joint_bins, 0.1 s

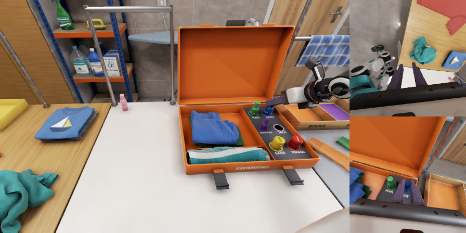R joints 45 104 -63 100 -96 28 18, 477 -622 892, 69 -15 -71, -21 -98 0, 19. L joints 81 86 -50 116 113 -103 -54, 353 355 1021, 14 -26 -96, 99 2 14, 31. Torso joints 293. Base. Head -24 40. Camera 148 -35 1271, 70 -31 -64, -41 -91 0

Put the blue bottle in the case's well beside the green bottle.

128 128 128 128 128 128 128 63 128 128 128 128 128 128 128 62 128 128 128 128 128 128
